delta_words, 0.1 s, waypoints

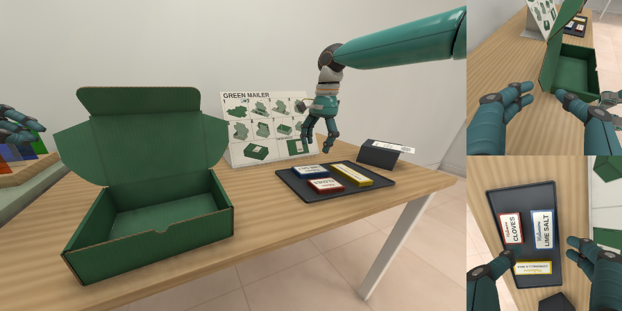R 269 168 477, 1 100 -1, -19 1 98, 70, tips 0 -44 145, 12 43 147, -12 43 147. L -368 76 264, 62 65 43, 56 2 -83, 34, tips 0 26 145, 12 -25 147, -12 -25 147. Base. Head -19 24. Camera 1062, 0 40 92, 100 0 0

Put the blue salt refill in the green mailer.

R down 3 ccw 1 close 1t500500500i500500500m500500500 L right 0 cw 1 open 1t500500500i500499500m500500500 B500501500
